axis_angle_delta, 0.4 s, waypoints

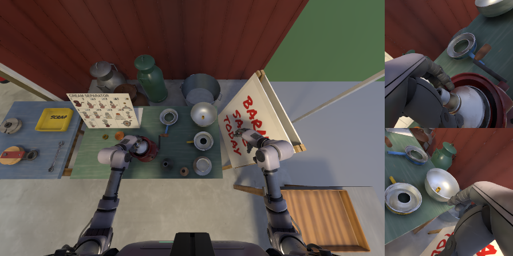R 400 -280 285, 0 0 -100, 87 50 0, 96, tips 15 -12 123, 26 105 124, 5 106 125, -16 106 122, -40 102 103. L 408 350 180, 0 0 -100, -97 26 0, 42, tips 15 -18 124, 23 -75 125, 5 -75 125, -11 -40 66, -27 -38 59. Base. Head 0 69. Camera 216 0 987, 36 0 -93, 0 -100 0

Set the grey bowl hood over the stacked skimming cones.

right thumb: 0.0 0.0 0.0; index: 0.0 0.0 0.0; middle: 0.0 0.0 0.0; ring: 0.0 0.0 0.0
left position: 0.0 0.0 2.7; gripper: 4.1; thumb: 0.0 0.0 0.0; index: 0.0 0.0 0.0; middle: 0.0 0.0 0.1; ring: 0.0 0.0 0.0; little: 0.0 0.0 0.1
base: 0.0 0.0 0.0
head: -0.1 0.0
